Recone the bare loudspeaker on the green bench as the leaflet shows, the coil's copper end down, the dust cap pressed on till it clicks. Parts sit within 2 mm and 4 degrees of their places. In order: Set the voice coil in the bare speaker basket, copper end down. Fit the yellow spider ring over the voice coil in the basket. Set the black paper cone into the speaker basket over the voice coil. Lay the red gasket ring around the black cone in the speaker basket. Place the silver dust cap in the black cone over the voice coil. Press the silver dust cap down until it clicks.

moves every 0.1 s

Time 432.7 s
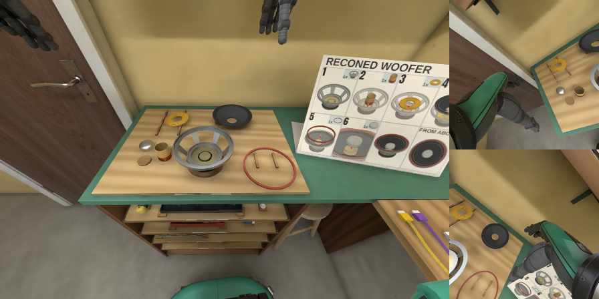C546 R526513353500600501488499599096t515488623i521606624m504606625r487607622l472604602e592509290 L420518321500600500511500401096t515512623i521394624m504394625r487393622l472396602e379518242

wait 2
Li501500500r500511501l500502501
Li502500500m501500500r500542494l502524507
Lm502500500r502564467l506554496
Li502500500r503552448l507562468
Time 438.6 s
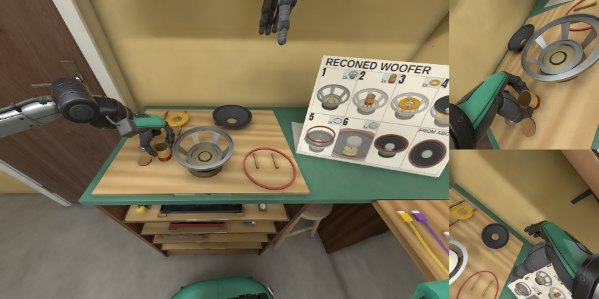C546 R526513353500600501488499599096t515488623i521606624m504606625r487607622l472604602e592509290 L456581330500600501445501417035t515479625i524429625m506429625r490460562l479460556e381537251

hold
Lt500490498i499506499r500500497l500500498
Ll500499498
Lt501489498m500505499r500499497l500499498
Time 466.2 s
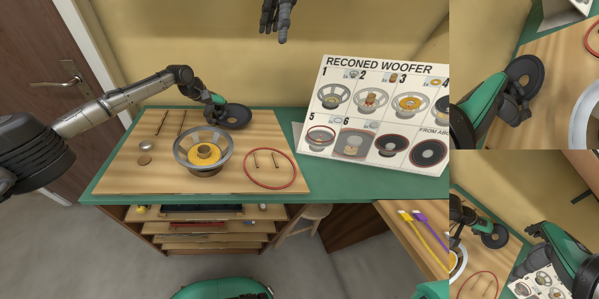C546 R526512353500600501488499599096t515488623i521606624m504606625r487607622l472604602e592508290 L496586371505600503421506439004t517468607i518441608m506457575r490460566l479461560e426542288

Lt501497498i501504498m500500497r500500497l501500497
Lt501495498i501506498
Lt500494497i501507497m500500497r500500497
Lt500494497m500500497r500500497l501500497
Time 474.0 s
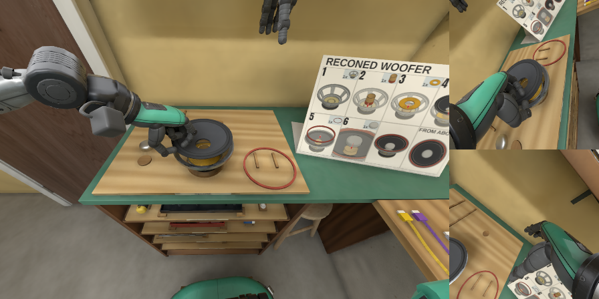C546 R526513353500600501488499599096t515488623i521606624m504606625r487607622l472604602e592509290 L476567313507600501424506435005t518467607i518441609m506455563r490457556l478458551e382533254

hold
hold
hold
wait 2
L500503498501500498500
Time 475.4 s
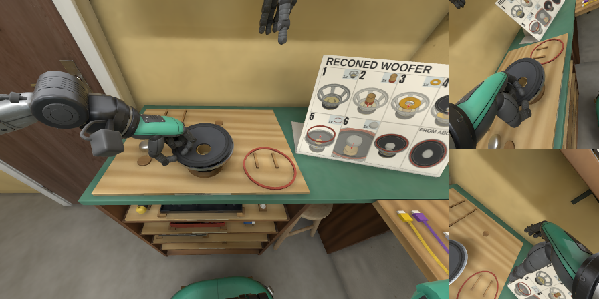C546 R526513353500600501488499599096t515488623i521606624m504606625r487607622l472604602e592508290 L475571312511599502425510435005t518468607i518441608m506455563r490457556l478458551e381535250

L502499502
L502498501498500503500
L502498501497500504500
L502499501498500503500
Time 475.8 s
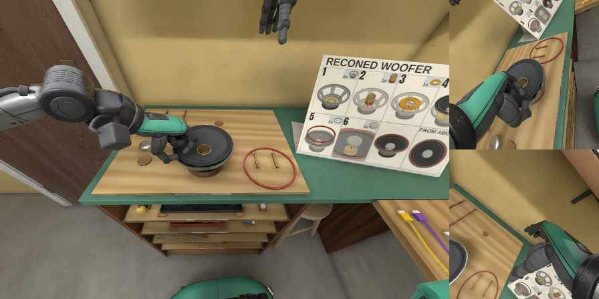C546 R526513353500600501488499599096t515488623i521606624m504606625r487607622l472604602e592509290 L476571312508600499424505435005t518467607i518441609m506455563r490457556l478458551e382535254

L501501501499500502500
L500502500
L500503500
hold
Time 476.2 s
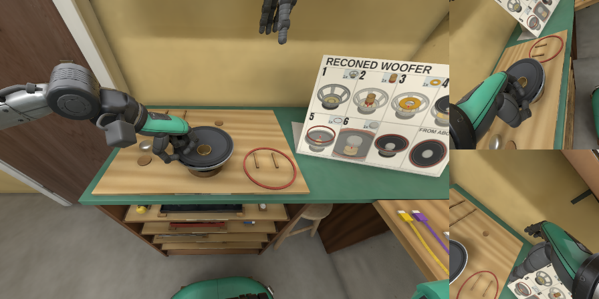C546 R526513353500600501488499599096t515488623i521606624m504606625r487607622l472604602e592509290 L476572313506600498424503435005t518467607i518441609m506455563r490457556l478458551e383535255

L501500500499500500500
hold
Lt499496497i502508495
L500500500
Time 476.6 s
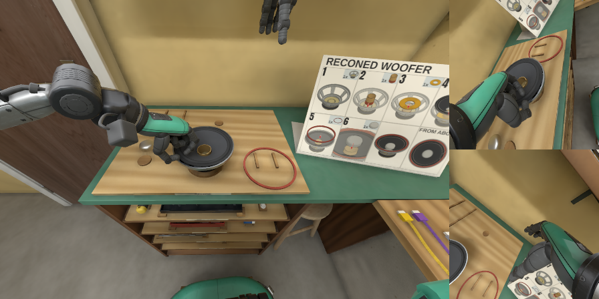C546 R526513353500600501488499599096t515488623i521606624m504606625r487607622l472604602e592509290 L476572313506600497424502435005t518467607i518441609m506455563r490457556l478458551e383535255

hold
hold
hold
Lt499498499i500504498
Lt499500500i500501500
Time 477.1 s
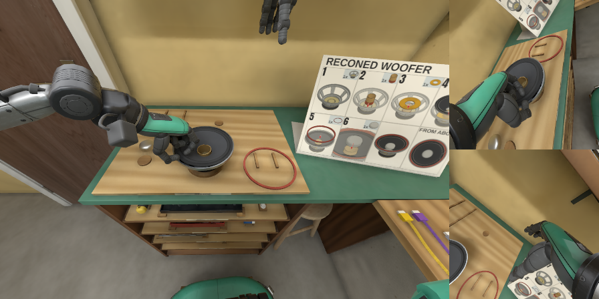C546 R526513353500600501488499599096t515488623i521606624m504606625r487607622l472604602e592509290 L476572313506600497424502435005t517467607i519441608m506455563r490457556l478458551e383535255

Lt500501500i500499500
Lt500502500i500498500
Lt501503501i500497500
Lt500506501i499493500m500501504r500501502l500501501
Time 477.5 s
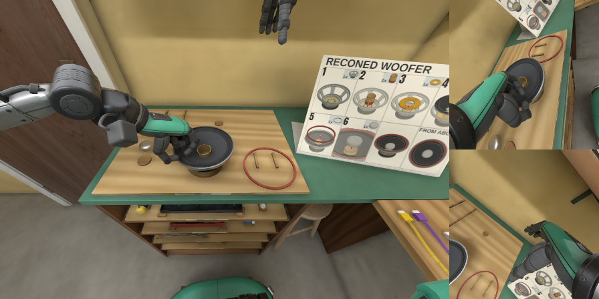C546 R526513353500600501488499599096t515488623i521606624m504606625r487607622l472604602e592509290 L476572313506600497424502435007t517469607i518439609m506455563r490457556l478458551e383535255

Lt500503499i499494499m500501506r500502506l501502505
Li499496499r500501504l500501503
Lm500500506r500503504l501502505
Lm500500505r500502504l501501504
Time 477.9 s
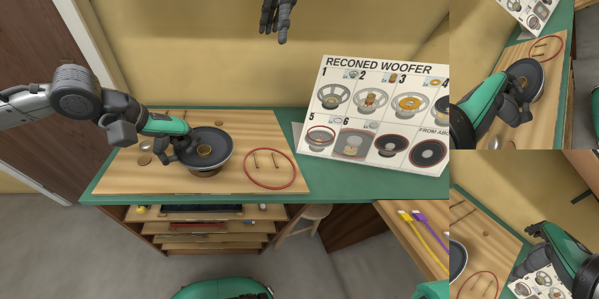C546 R526513353500600501488499599096t515488623i521606624m504606625r487607622l472604602e592509290 L476572313506600497424502435013t517473606i517434608m506456569r490459561l478460555e383535255

Lm500501505
hold
Lr500500502l500500501
Lr500499502l500500501
hold
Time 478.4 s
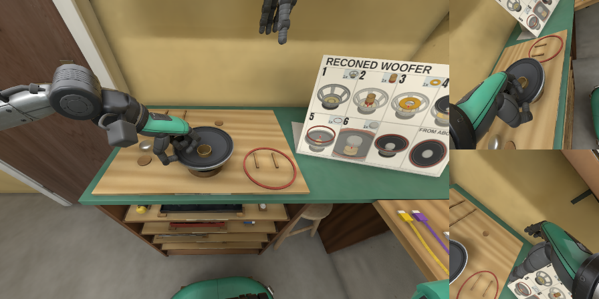C546 R526513353500600501488499599096t515488623i521606624m504606625r487607622l472604602e592509290 L476572313506600497424502435012t517472606i517434608m506457574r490460566l479461559e383535255

L500496500i500501500
L501489499t500497499i500503499m500500499r500500499l500500499
L512488499500500501500t500498500i500502500m500500501r500500499l501500500
L528493499500501502500
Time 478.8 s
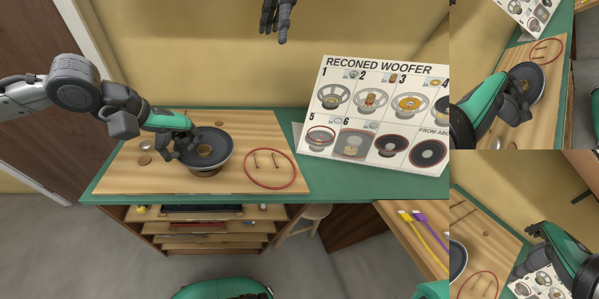C546 R526513353500600501488499599096t515488623i521606624m504606625r487607622l472604602e592509290 L478569312505600497424502435009t517471606i518436607m506457573r490460565l479461559e384534257

L543499499500501503500t500497500i500503499m500500499r500500499l500500499e525493535
L550502498500501503500t500501500i500501500m500499500r500500501l500500501e533492539
L552503498501502503500t500499499i500502499m500500499r500499500l500500499e538493538
L553503498501502503500t500500501i500500501m500500501r500500501l500500501e542494536
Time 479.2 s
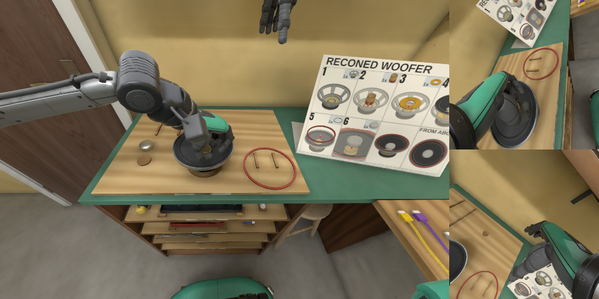C546 R526513353500600501488499599096t515488623i521606624m504606625r487607622l472604602e592509289 L499570312500600497422498437008t517470605i518437607m507457573r490459566l479461559e397531272

L549510497501502503500t500499500i500501500e541497531
L542522497501501502500t501497499i501504499m500500498r500500498l500500499
L534530499500501502500t500500501i500499500m500500501r499500500l501500500
L528532499500501501500t500501501i500499501r500500501
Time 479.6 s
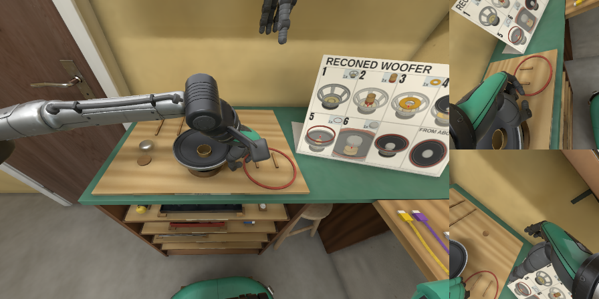C546 R526513353500600501488499599096t515488623i521606624m504606625r487607622l472604602e591508290 L514577311497600497421495438005t518468605i518439607m507457573r490460565l479461559e413532283

L522528499501501501500r500500501l500500501
L516521499
L510513499
hold
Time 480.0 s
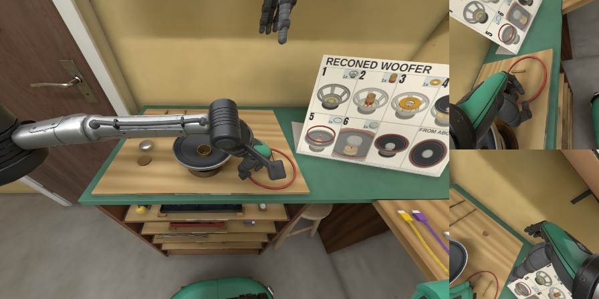C546 R526513353500600501488499599096t515488623i521606624m504606625r487607622l472604602e592508290 L522587311496600497421495439007t517469607i518437608m507457575r490460566l478461560e420536286

hold
hold
hold
hold
L499505499
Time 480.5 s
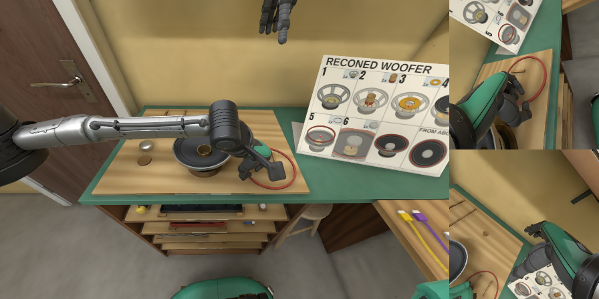C546 R526513353500600501488499599096t515488623i521606624m504606625r487607622l472604602e592509290 L522587311496600497421495439008t517469607i518437608m507457575r490460566l478461560e420537286

L499511498499500500500
L499514498
L499512499
L499507499
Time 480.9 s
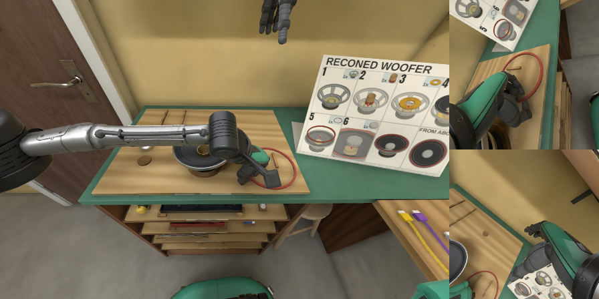C546 R526513353500600501488499599096t515488623i521606624m504606625r487607622l472604602e592509290 L522592310496600496421494439007t517469607i518437608m507457575r490460566l478461560e420539286

hold
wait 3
Lt500495500i500505500
hold
Li500505500
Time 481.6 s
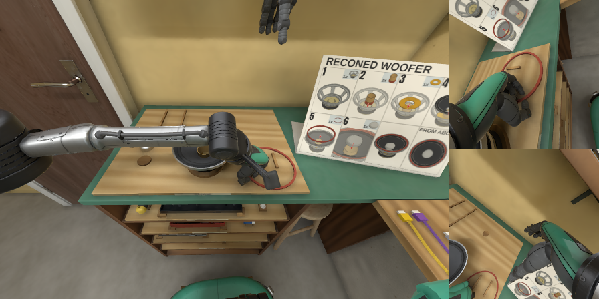C546 R526513353500600501488499599096t515488623i521606624m504606625r487607622l472604602e592509290 L522592310496600496421495439003t517466607i518440608m507457575r490460566l478461560e420540286

Li501505500
Lt500499500i501505500
Lt500499500i501505500
Lt500498500i500505500
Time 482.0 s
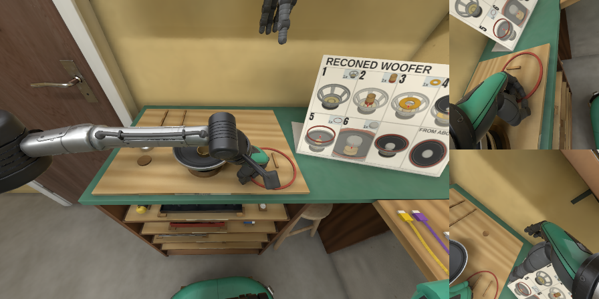C546 R526513353500600501488499599096t515488623i521606624m504606625r487607622l472604602e592508290 L522592310496600496421495439000t517464607i519445608m507457575r490460566l478461560e420540286

Lt500497500
Lt500500499i500501500
L500501500t500499498i500502498m500500499
Lt501497497i501504497m500500497r500500497l501500497e500497500
hold
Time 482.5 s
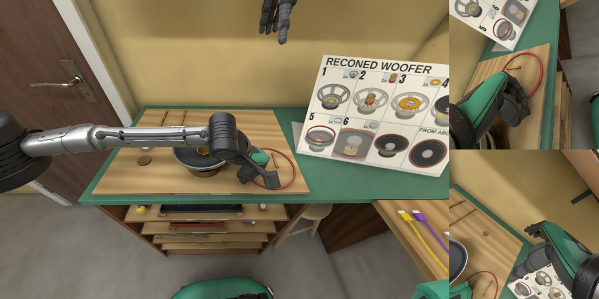C546 R526513353500600501488499599096t515488623i521606624m504606625r487607622l472604602e592508290 L522592310496600496421495439000t517464606i519447608m507457574r490460566l478461560e420539286

Lm500500497r500500497
Li501504498m500500497r500500497l501500498
Lt500496499m500500497l500500498
Lm500500497r500500497l500500498
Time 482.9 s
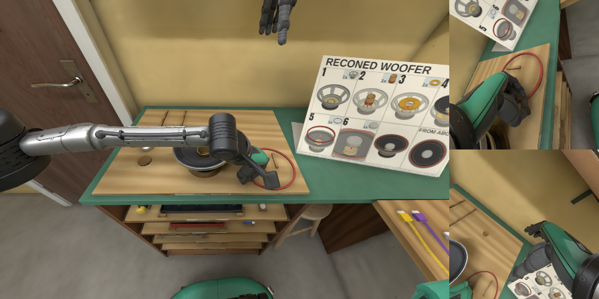C546 R526513353500600501488499599096t515488623i521606624m504606625r487607622l472604602e592509290 L522592310496600496421495439000t518464606i519447608m507457570r490460561l479461556e420539286

Lm500500497r500500497l500500498
hold
Lm500500497r500499498l501499498
L500497500
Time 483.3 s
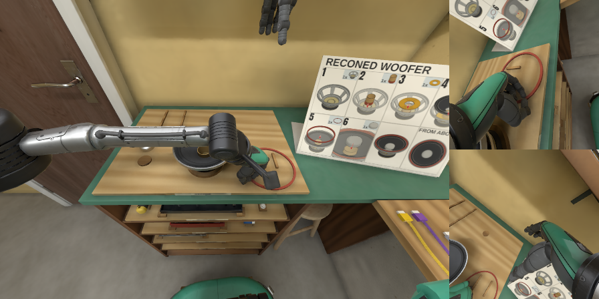C546 R526513353500600501488499599096t515488623i521606624m504606625r487607622l472604602e592509290 L522592310496600496421494439000t518463606i520447608m507457566r490460559l479460553e420539286

L500492500
L500484500m500499498r499499499l500499499
L500477499
L497470500500500499500
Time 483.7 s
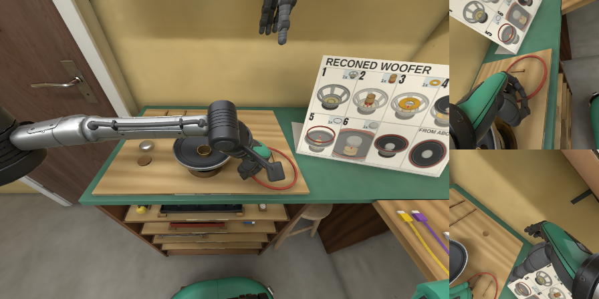C546 R526513353500600501488499599096t515488623i521606624m504606625r487607622l472604602e592509290 L522585310496600496421495439000t517463606i520447608m507456564r490459558l479459552e420537286

L494466500t501496498i501505497r500499499l500499499
L488464500e488482495
L483464500500500499500
L474469501501499499500
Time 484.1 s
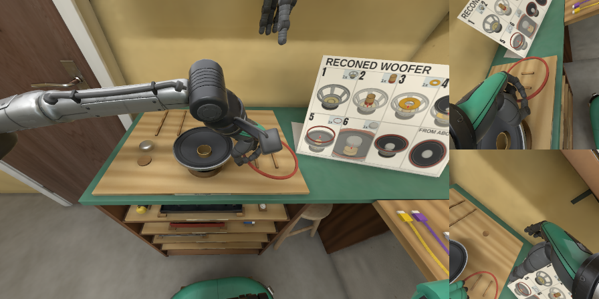C546 R526513353500600501488499599096t515488623i521606624m504606625r487607622l472604602e592509290 L517572310497600497421496439000t518463606i520448608m507456564r490458557l478458551e415530284

L465480502501499499500
L458489502501499498500
L456494502501499498500
L456496502502499498500
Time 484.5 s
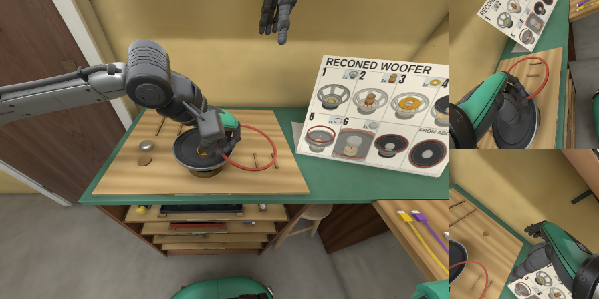C546 R526513353500600501488499599096t515488623i521606624m504606625r487607622l472604602e592509290 L499566311500600500422500437000t518463606i520448608m507456564r490458557l478458551e401530275

L457497502501499498500e467502469
L457498502501499499500
L457498502501499499500
L460500502501499498500
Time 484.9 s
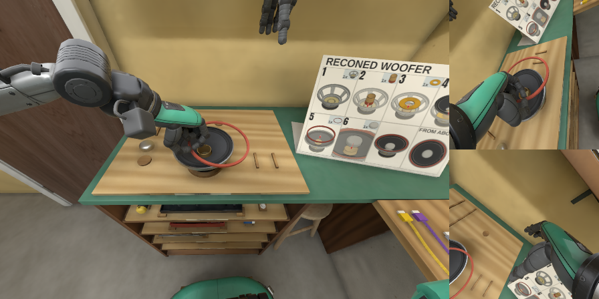C546 R526513353500600501488499599096t515488623i521606624m504606625r487607622l472604602e592509290 L481565312503600502423504436000t518463606i520448608m507456564r490458557l478458551e387532261

L466503502501499498500
L477507502
L490511501
L498510500
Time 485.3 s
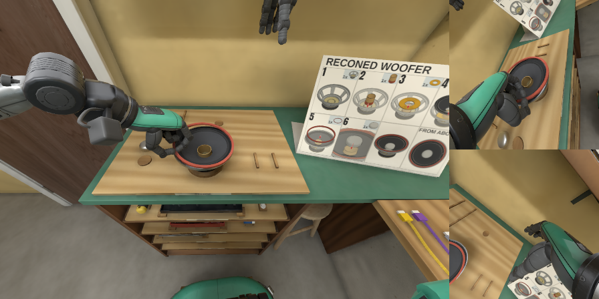C546 R526513353500600501488499599096t515488623i521606624m504606625r487607622l472604602e592509290 L473569313504600503424505436000t518463606i520448608m507456564r490458557l478458551e382534253

hold
hold
hold
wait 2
L499501502498499498500
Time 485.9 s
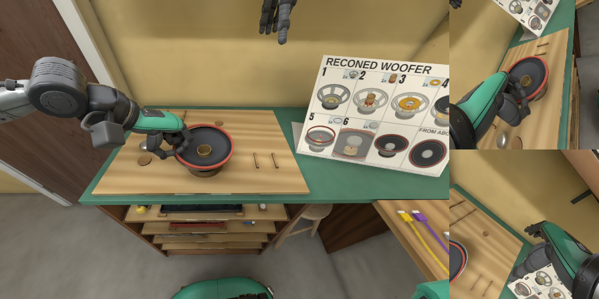C546 R526513353500600501488499599096t515488623i521606624m504606625r487607622l472604602e592509290 L473569313504600503424505435000t518463606i520448608m507456564r490458557l478458551e382535252

L497501504495499496500
L495501505493500495500
L496501504493500496500
L498503502495500499500
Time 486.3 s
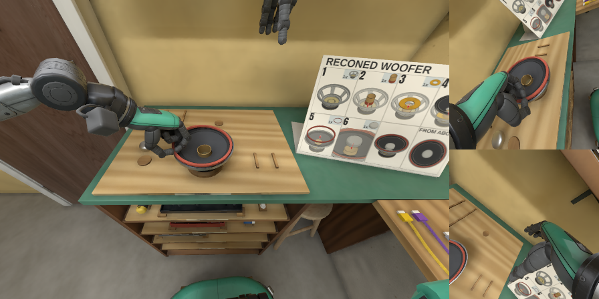C546 R526513353500600501488499599096t515488623i521606624m504606625r487607622l472604602e592509290 L472570314510599494424504435000t518463606i520448608m507456564r490458557l478458551e382536252

L500504501497500501500
L501504501498500502500
L501502501
L502501501
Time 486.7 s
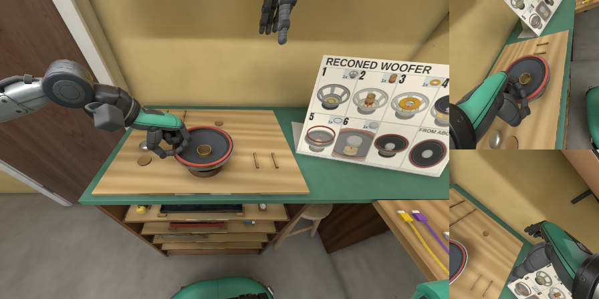C546 R526513353500600501488499599096t515488623i521606624m504606625r487607622l472604602e592509290 L472571315508599491424500435000t518463606i520448608m507456564r490458557l478458551e383536254

L502501502500500501500
hold
L500501500500500500500
hold
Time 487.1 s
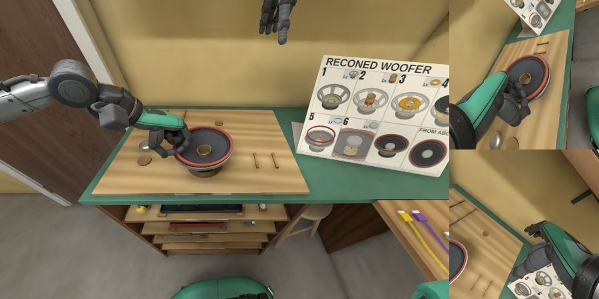C546 R526513353500600501488499599096t515488623i521606624m504606625r487607622l472604602e592509289 L472572315507599491424500435000t518463606i520448608m507456564r490458557l478458551e383536255

hold
L500500500
hold
Lt502496498r500499500
hold
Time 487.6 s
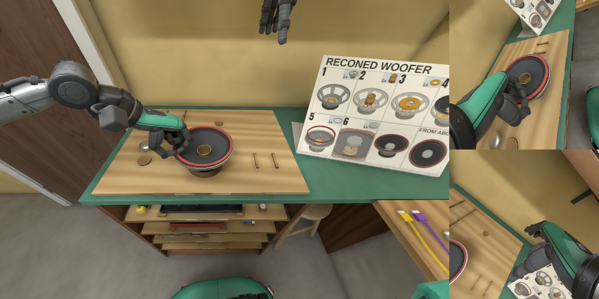C546 R526513353500600501488499599096t515488623i521606624m504606625r487607622l472604602e592509290 L472572315508599491424500435000t518463606i520448608m507456564r490457557l478458551e383536255

hold
Lt501498499i500502499
Lt499500500i499500500r500501500
Lt499501500i500499500
Lt499502500i500498500
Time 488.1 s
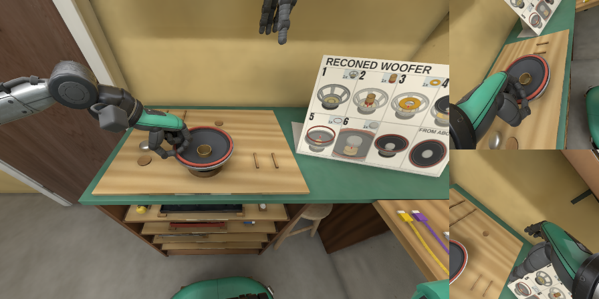C546 R526513353500600501488499599096t515488623i521606624m504606625r487607622l472604602e592509290 L472572315508599491424500435000t518464606i520447608m507456564r490458557l478458551e383536255

Lt500503500i501497500
Lt500505501i499492500m500501505r500501502l501502502
Lt500503500m500500506r500501506l501503503
Lt500501500i498495500m500500506r500501506l501502506
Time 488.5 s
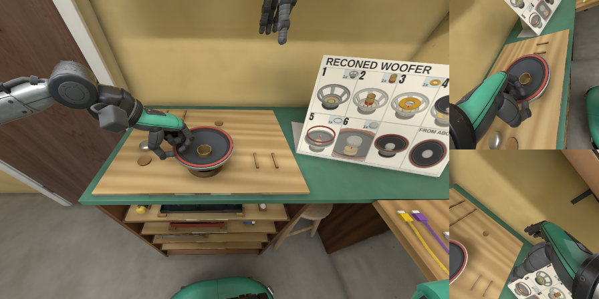C546 R526513353500600501488499599096t515488623i521606624m504606625r487607622l472604602e592509290 L472572315508599491424500435004t518468607i519441608m507456567r490459559l479460553e383536255

Lm499500506l500501505
Lr500500502
L500496499m500500503r500500502l500500502
L500489499m500500502l500500502e500493500
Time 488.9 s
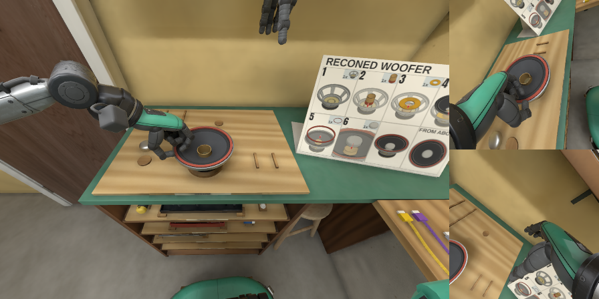C546 R526513353500600501488499599096t515488623i521606624m504606625r487607622l472604602e592509290 L472572315508599491424500435005t518467607i518439608m506457573r490459564l479461558e383536255

L500484500r500500502
L500483500
L500487500
hold
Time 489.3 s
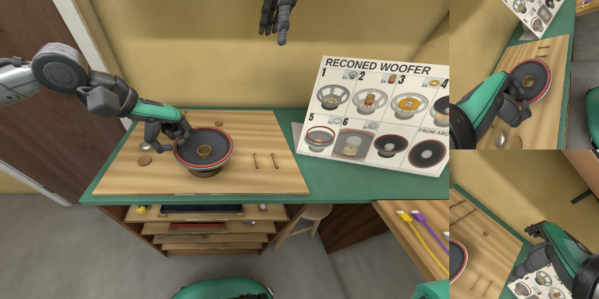C546 R526513353500600501488499599096t515488623i521606624m504606625r487607622l472604602e592509290 L472567315507599491424500435005t518467607i518439608m506457574r490459565l479461559e383534256

hold
hold
L501499499
hold
hold
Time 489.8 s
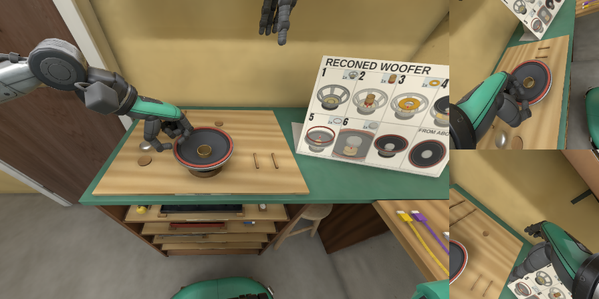C546 R526513353500600501488499599096t515488623i521606624m504606625r487607622l472604602e592509290 L473565315507599491424500435005t518467607i518439608m506457574r490459566l479461559e383533256

hold
Lt500501501i499499502m500500501
Lt500508509i499490511m500499509
Lt500523517i498475517m499486535
Lt500536516i502463514m498463547
Lt500533508i504469505m500442539
